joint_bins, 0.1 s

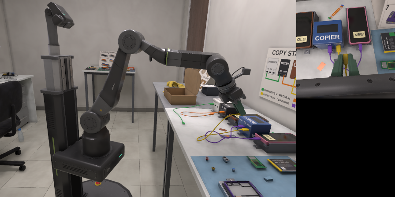R joints -7 33 60 12 54 -21, 732 54 136, 54 23 -81, 40 -92 0, 11. Torso joints 277. Base. Camera 596 -755 382, -31 91 -27, 94 33 4

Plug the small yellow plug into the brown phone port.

119 126 133 122 124 139 1 128 128 128 128
